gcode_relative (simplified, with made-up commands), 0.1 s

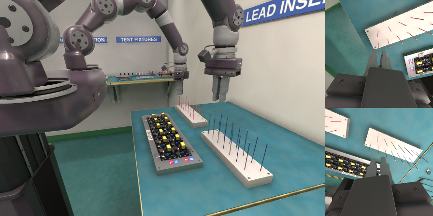R 515 -83 179, 0 0 -100, 54 -84 0, 12. L 504 277 107, 0 1 -100, -52 -85 0, 12. Base. Camera 228 -516 326, 20 92 -35, 97 -22 -2

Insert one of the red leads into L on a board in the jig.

T2 G91 G1 X-0.1 Y0.4 Z-5.0
